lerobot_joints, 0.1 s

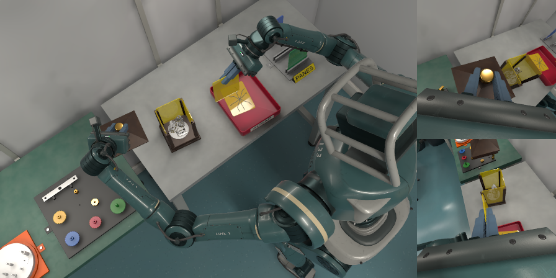R joints 66 17 -44 97 -104 82 -10, 500 45 259, 19 72 -67, 97 -26 -1, 2. L joints 60 46 -17 64 -97 87 -48, 620 382 233, 51 -57 -64, -75 -66 -1, 27. Torso joints 350. Base. Camera -35 479 1403, 34 -21 -92, -68 -73 -8
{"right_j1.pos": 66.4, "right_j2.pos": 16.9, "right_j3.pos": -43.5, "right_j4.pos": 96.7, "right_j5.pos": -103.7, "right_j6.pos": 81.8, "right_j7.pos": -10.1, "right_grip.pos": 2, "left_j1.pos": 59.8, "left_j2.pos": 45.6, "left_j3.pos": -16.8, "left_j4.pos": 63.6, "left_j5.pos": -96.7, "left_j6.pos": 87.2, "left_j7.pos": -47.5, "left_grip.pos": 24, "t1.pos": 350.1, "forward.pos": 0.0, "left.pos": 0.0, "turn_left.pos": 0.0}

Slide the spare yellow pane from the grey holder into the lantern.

{"right_j1.pos": 69.4, "right_j2.pos": 10.0, "right_j3.pos": -47.0, "right_j4.pos": 92.4, "right_j5.pos": -107.7, "right_j6.pos": 79.5, "right_j7.pos": -5.9, "right_grip.pos": 0, "left_j1.pos": 59.8, "left_j2.pos": 45.6, "left_j3.pos": -16.8, "left_j4.pos": 63.6, "left_j5.pos": -96.6, "left_j6.pos": 87.2, "left_j7.pos": -47.6, "left_grip.pos": 0, "t1.pos": 350.2, "forward.pos": -0.1, "left.pos": 0.1, "turn_left.pos": 0.0}
